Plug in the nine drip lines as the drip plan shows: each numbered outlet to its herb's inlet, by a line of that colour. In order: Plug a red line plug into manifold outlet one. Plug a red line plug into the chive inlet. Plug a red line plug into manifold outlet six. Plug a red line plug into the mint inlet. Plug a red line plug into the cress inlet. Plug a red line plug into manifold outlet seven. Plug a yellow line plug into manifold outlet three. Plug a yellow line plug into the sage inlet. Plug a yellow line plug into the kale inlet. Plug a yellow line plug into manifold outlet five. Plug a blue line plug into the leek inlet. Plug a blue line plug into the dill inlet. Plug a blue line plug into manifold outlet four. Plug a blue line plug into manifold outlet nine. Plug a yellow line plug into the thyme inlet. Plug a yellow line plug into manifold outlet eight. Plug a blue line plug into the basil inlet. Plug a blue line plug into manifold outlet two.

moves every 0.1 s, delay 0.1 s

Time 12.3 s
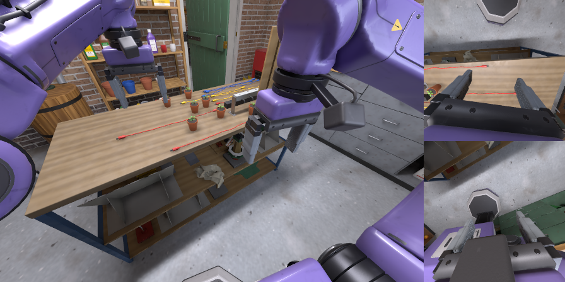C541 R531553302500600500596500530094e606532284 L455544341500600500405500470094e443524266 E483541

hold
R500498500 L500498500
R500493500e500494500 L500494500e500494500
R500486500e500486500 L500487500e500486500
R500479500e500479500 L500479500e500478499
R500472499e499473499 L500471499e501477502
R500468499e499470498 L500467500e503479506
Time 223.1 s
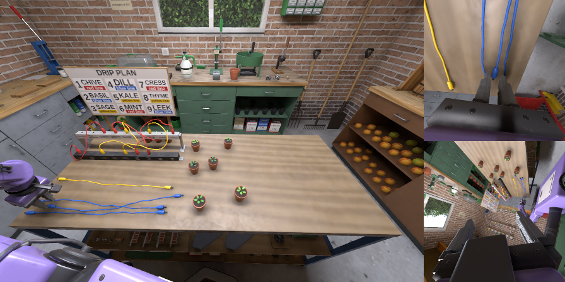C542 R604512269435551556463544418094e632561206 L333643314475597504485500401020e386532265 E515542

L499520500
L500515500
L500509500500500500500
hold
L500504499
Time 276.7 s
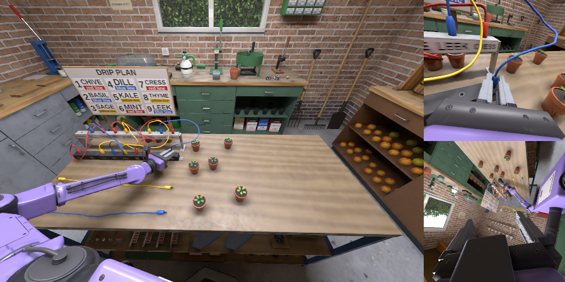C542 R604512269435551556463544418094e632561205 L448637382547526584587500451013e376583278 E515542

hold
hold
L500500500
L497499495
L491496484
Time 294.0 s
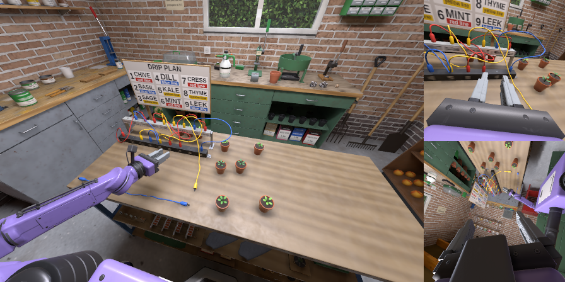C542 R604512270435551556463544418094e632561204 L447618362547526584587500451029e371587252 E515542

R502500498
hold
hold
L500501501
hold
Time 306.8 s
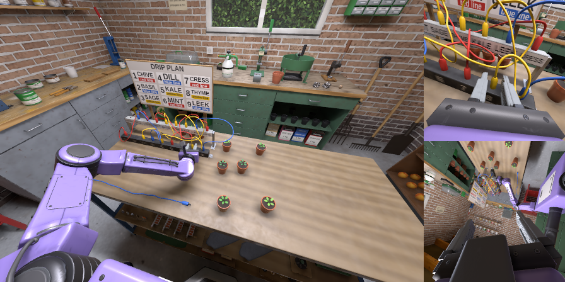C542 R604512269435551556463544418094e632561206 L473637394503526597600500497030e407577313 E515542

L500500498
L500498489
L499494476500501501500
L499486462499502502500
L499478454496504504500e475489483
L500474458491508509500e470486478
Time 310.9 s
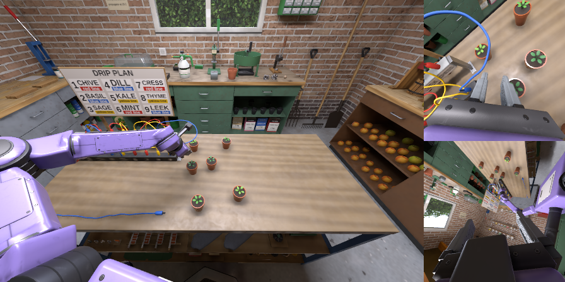C542 R604512269435551556463543418094e631561205 L469622369518582555563533430030e390558298 E515542

L440501474501517500500
L439502472501518500500
L439503473502518501500
L438503472502518501500
L437503473502518502500
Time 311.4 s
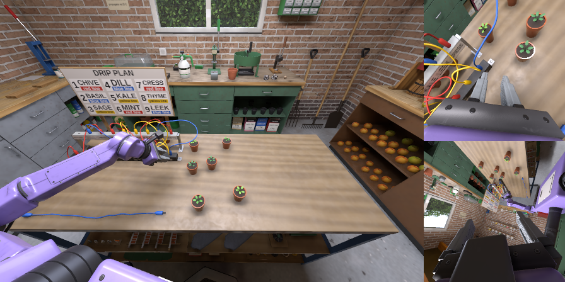C542 R604512269435551556463544418094e632561206 L445622359532580551545535418030e373581271 E515542

L435503472501517503500
L435503473501517504500
L434503473501517505500
L434503473502517506500
L433502472501517507500
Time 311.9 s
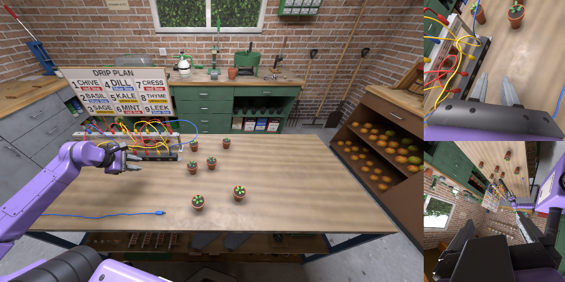C542 R604512269435551556463544418094e632561206 L418623348540580544521539410030e373598247 E515542

L432503472500515509500
L432503472499513511500
L431503472498511514500
L431503473497508516500
L430503473496505517500
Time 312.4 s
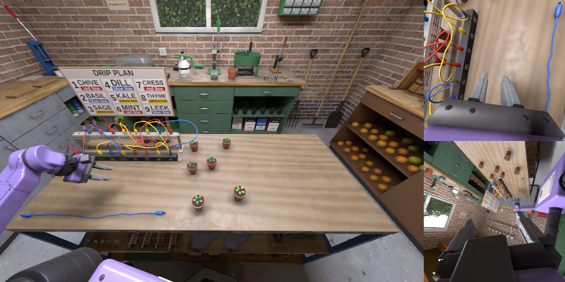C542 R604512269435551556463544418094e632561205 L390625336536586537498541409030e374597235 E515542

L430503473494502517500
L429503472493499517500
L428503472492497517500
L428502472492495517500
L429502472491495516500
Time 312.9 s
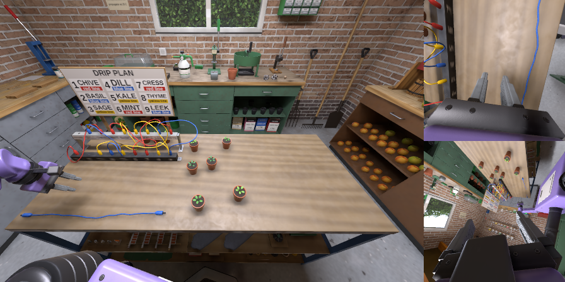C542 R604512269435551556463544418094e632561206 L361626325516594529488531406030e374589229 E515542

L429502472490494516500
L429502472490493515500
L429504472490493515500
L431507472489492515500
L437515475488492516500
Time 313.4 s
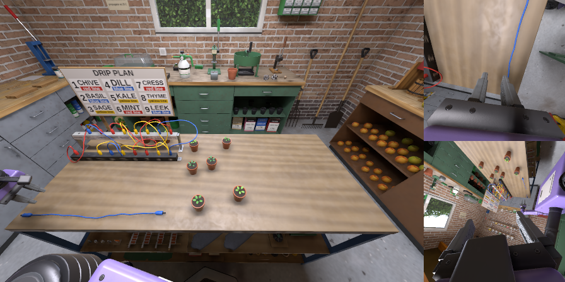C542 R604512269435551556463544418094e632561206 L332628313494598517492517402030e373582229 E515542

L447521479488492516500
L465525486490493513500
L481524493493495509500
L493517497496497506500
hold
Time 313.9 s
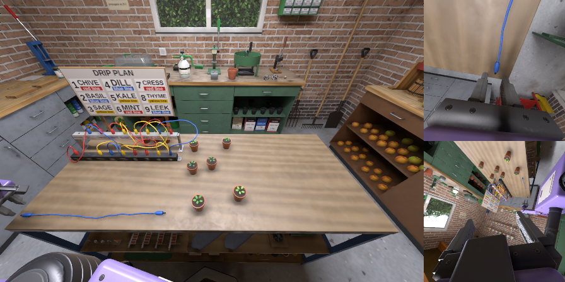C542 R604512269435551556463544418094e632561205 L316637306476597502499502400030e372580233 E515542

hold
hold
hold
L501510499499499500500
L502520498
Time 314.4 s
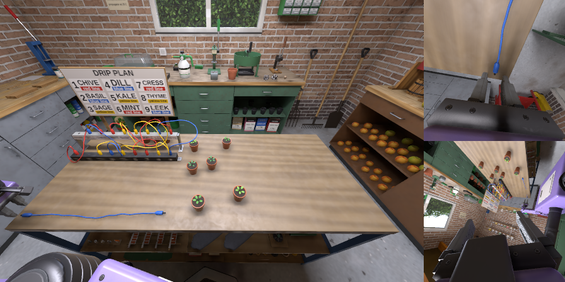C542 R604512269435551556463544418094e632561206 L315638306474597501500501400030e372580233 E515542

L503528498499499500500
L502529499
L501525500
L500519500
L500511500
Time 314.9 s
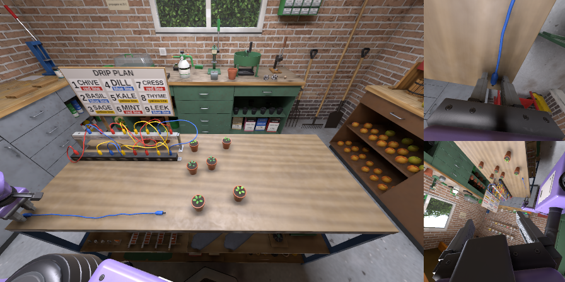C542 R604512269435551556463544418094e632561206 L316648305474597499501500400030e372582234 E515542

hold
hold
hold
L500502500500500499469
hold
L500502500
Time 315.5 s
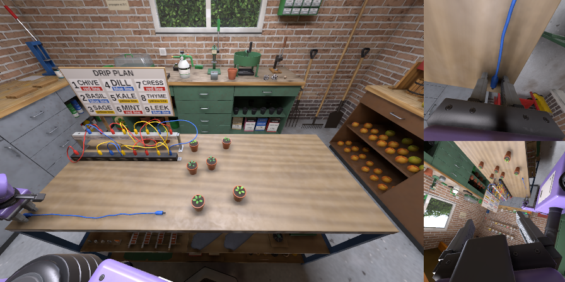C542 R604512269435551556463544418094e631561206 L316650306474597500501500400020e372583234 E515542

L500502500499500500500
hold
hold
L500489500500499500500
L500476500500498500500
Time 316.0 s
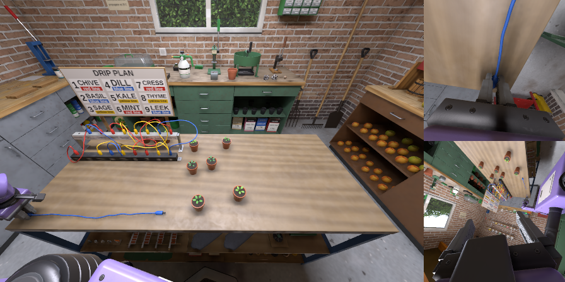C542 R604512269435551556463544418094e631561206 L316650306474597499501500400013e372583234 E515542

L500460500502491499500
L501451502504483498500
L503453508505475498500
L504460516507471498500
L505469524508468499500
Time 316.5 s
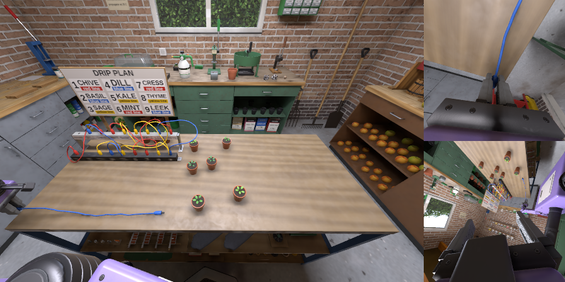C542 R604512269435551556463544418094e632561206 L316635306476597499517503401013e371579234 E515542

L505474530509467500500
L505479535510467502500
L506482538511468504500
L506486540513469505500
L506488541515470506500
